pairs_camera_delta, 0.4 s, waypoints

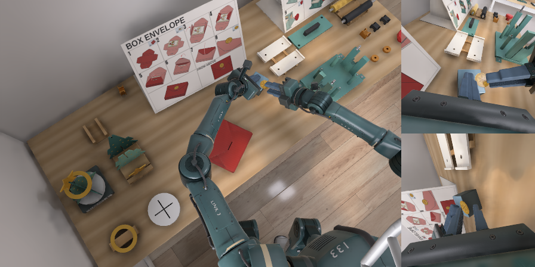R 259 -170 1093, -61 -34 72, 40 64 65, 24. L 210 -208 1096, 60 -35 72, 67 71 -21, 0. Base. Camera 1871, 0 -30 -96

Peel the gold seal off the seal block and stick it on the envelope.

R: position x=-1 y=-2 z=+1 rotation rx=-0.1 ry=+0.0 rz=+0.0 grip=-8 | L: position x=+0 y=+5 z=+10 rotation rx=-0.9 ry=-0.7 rz=-0.1 grip=+1 | base forward=+0 left=+0 turn_left=+0.0
